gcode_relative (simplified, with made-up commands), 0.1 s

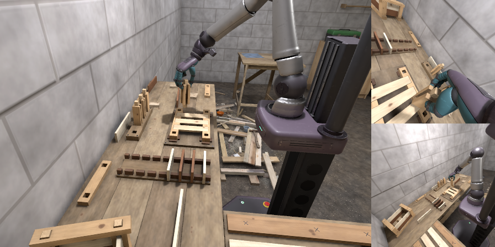R 472 -192 210, 0 0 -100, 87 49 1, 31, tips 16 23 124, 24 69 126, 7 69 125, -10 43 56, -22 42 51. Base. Camera 393 834 606, 6 -86 -51, -100 -9 3

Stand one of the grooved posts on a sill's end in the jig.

G91 G1 X-20.1 Y-12.9 Z-6.2 A0.1 B-0.2 C-5.2 S16.1
